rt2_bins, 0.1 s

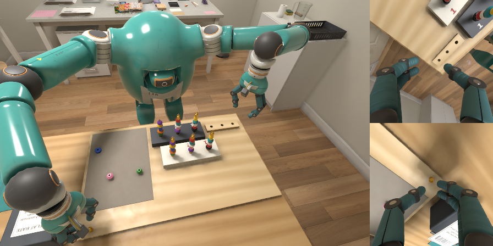R 652 -303 64, 0 0 -100, 68 -73 0, 22, tips 0 -20 145, 12 19 147, -12 19 146. L 419 260 172, 0 1 -100, -82 -58 -1, 50, tips 0 34 145, 12 -33 147, -12 -33 147. Base. Camera 840 -95 622, -65 20 -74, 24 97 5

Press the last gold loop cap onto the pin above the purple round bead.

0 128 128 128 128 128 130 212 128 130 128 128 126 128 128 126 128 128 128 128 128 128 128 155 128 128 128 128 128 128 128 128 128 128 128 128
